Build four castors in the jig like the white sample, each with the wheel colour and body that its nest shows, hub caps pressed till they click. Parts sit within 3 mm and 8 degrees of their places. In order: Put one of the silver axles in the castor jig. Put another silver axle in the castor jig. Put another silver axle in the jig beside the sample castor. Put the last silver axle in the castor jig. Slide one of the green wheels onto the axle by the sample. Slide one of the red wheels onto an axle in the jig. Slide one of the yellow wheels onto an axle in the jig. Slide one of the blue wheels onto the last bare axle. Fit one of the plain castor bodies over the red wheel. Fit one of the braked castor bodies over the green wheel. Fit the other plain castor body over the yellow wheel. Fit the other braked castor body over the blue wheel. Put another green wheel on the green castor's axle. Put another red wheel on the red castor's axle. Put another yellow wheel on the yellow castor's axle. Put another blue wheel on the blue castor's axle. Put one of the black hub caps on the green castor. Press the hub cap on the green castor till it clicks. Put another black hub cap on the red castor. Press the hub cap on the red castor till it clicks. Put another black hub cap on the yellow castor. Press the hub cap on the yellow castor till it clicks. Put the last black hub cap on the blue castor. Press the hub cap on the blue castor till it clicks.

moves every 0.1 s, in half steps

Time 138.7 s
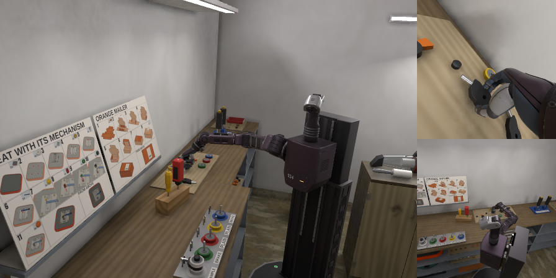C518 R475694704500600500400500504033t512516604i520562605m505561605r491534552l482533547e565652703

R543454488498528501500
R543468488500536500500m500489496r500500498l500501498
R541478489500538500500
R540484487500540500500e525484510
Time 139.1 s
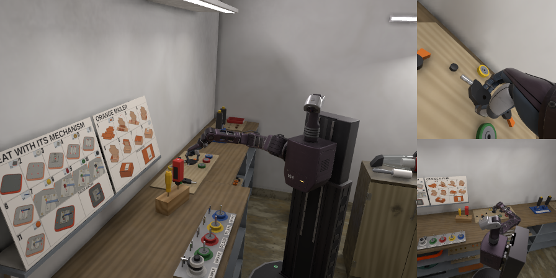C518 R483687702499600500404499527033t512516604i519561605m505561605r492534550l482534544e573652706

R540486487499540498500r500501498l500501498e524466513
R540486487499540498500e520456513
R539488488500538500500e514450511
R539488488500538500500e511452508
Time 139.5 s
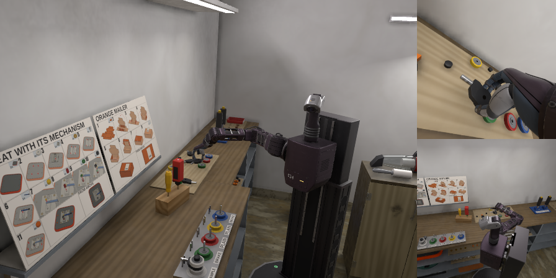C518 R492684700499600500415499553033t512516604i520561605m505561605r492535548l482535543e577644708

R540488487499538498500r500501499e507454505
R541488489499540498500e504452504
R541490489500540500500
R539488488500540500500e494424496
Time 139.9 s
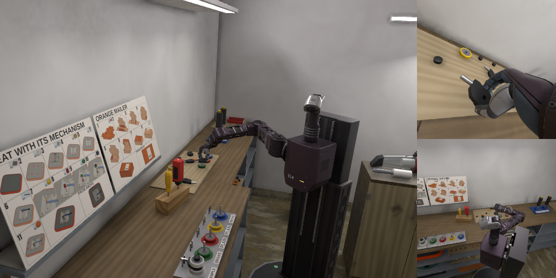C518 R500682698500600500433499574033t512516604i520561605m505561605r492536547l482535543e579635709

R539486488500538500500e488402490
R540488487499538498500e482402482
R540488487500540500500e486414480
R539488488500540500500e484422477
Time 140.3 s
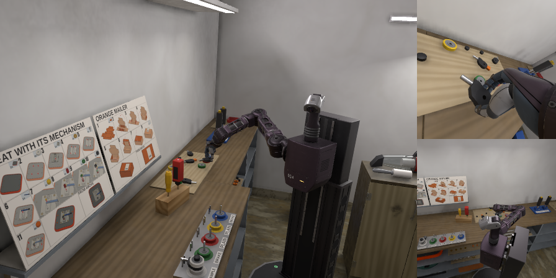C518 R508680696500600500456499590033t512516604i520561605m505561605r492536547l482535542e576616706

R540488487500538500500e481428471
R540488487500538500500e483434470
R539488489500538500500e483442470
R539488489499540498500e486448471
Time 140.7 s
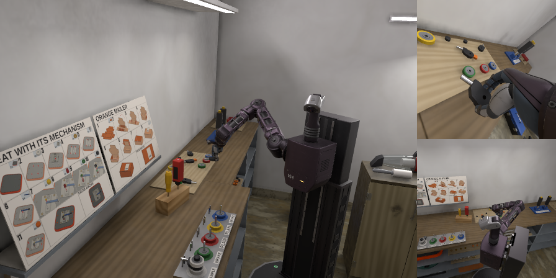C518 R517678694499600501483499598033t512516604i520561605m505561605r492536547l482535542e573601700

R541488489499540498500e488454470
R540488487500538500500e489456470
R545488487500536500500e493454468
R551486486500536500500e502454468
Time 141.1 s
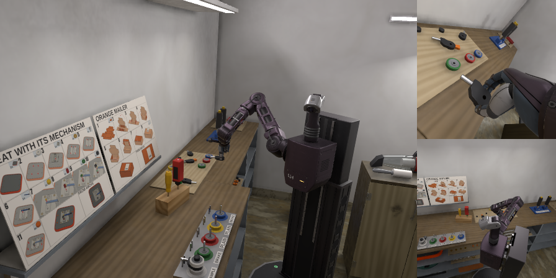C518 R525675692499600500510500599033t512516604i520561605m505561605r492536547l482535542e571592694

R551486486500528500500e507456470
R543486488500516500500e512460470
R529490490e508470476
Re503486487
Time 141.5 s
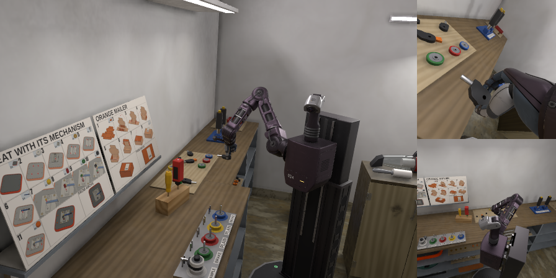C518 R534673690499600501524500597033t512516604i520561605m505561605r492536547l482535542e573583688

R503498496499500498500
hold
hold
hold
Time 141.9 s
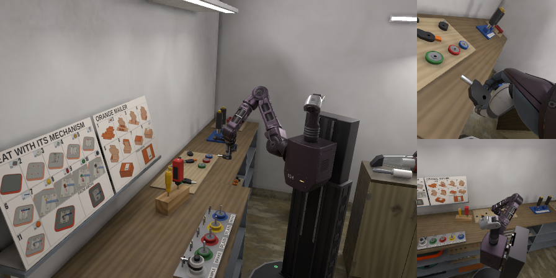C518 R535673689500600500524500597033t512516604i520561605m505561605r492536547l482535542e573583687

B502502500
B507506500
B513511500
B518516500
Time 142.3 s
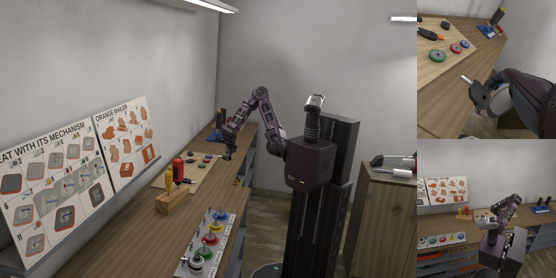C518 R534673686500600500524500597033t512516604i520561605m505561605r492536547l482535542e573583684

B523521499
B528525499
B532528499
B536532500
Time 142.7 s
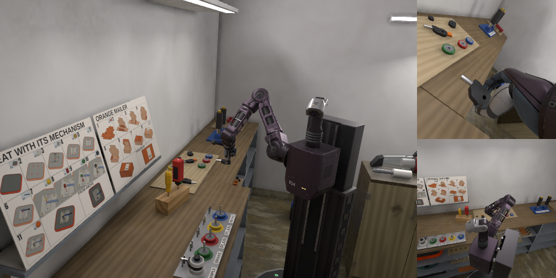C518 R532673669500600500524500597033t512516604i520561605m505561605r492536547l482535542e571583669

B540536499
B544539499
B547541499
B549543499
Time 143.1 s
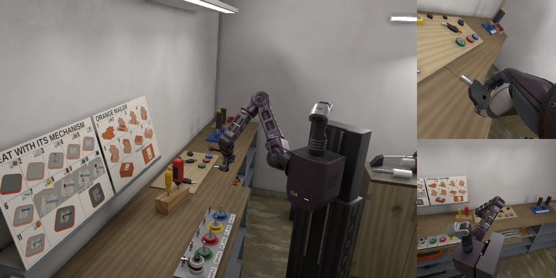C518 R528673644500600500524500597033t512516604i520561605m505561605r492536547l482535542e567583645

B552546499
B554548499
B554548499
B554548499
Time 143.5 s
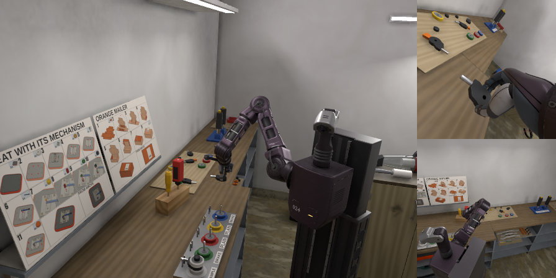C518 R523673613500600500524500597033t512516604i520561605m505561605r492536547l482535542e563583615

B555549499
B555549498
B555548498
B553547499
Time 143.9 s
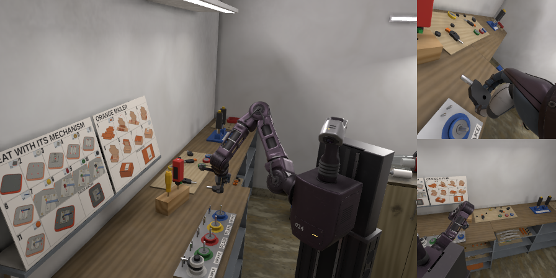C518 R519673583500600500525500597033t512516604i520561605m505561605r492536547l482535542e558583584

B551545500
B549544499
B546540499
B543538499
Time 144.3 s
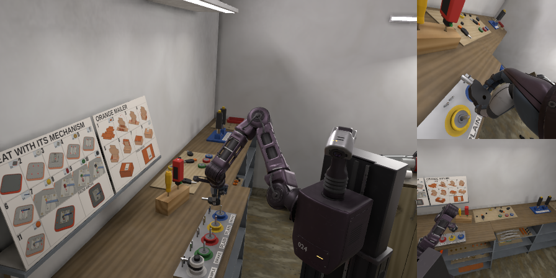C518 R514673556500600500525500597033t512516604i520561605m505561605r492536547l482535542e553583557

B540535499
B535531499
B530527499
B526523499
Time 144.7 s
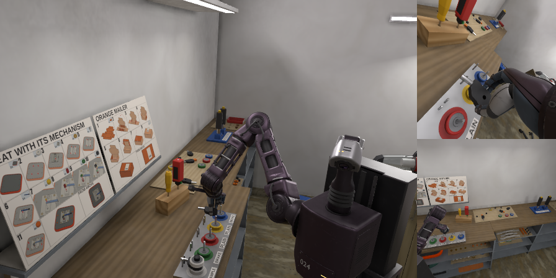C518 R511673538500600500525500597033t512516604i520561605m505561605r492536547l482535542e550583537

B522519500
B517515500
B511510500
B506505500
